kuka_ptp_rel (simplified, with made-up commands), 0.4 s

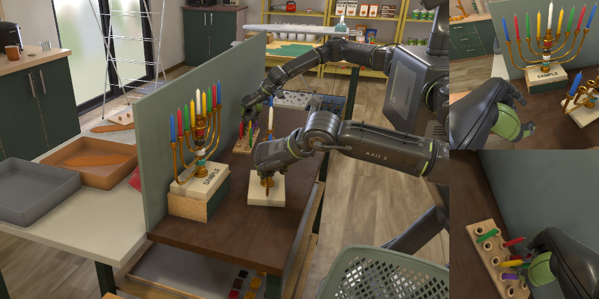R joints 87 63 -103 94 -121 44 -152, 559 -356 921, 4 -20 -98, 96 26 -1, 8, tips 15 31 124, 15 65 125, 6 43 74, -10 40 66, -21 39 60. L joints 76 76 -70 94 110 -56 12, 504 327 1071, -9 -50 -86, -99 17 0, 20, tips 15 -23 124, 15 -71 126, 7 -43 74, -10 -40 66, -22 -39 60. Torso joints 455. Base. Camera 570 1166 1542, 6 -89 -45, -100 -6 0

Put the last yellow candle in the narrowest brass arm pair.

R: PTP_REL {A1 -1.15, A2 -0.37, A3 -0.18, A4 -0.52, A5 -1.15, A6 -1.02, A7 0.87}
R: GRIP(1.1)
R: SET_thumb({thumb_x -0.8, thumb_y 4.2, thumb_z 0.0})
R: SET_index({index_x 0.3, index_y -5.2, index_z 0.2})
L: PTP_REL {A1 -0.01, A2 0.06, A3 0.02, A4 0.03, A5 0.03, A6 -0.01, A7 -0.03}
L: GRIP(19.3)
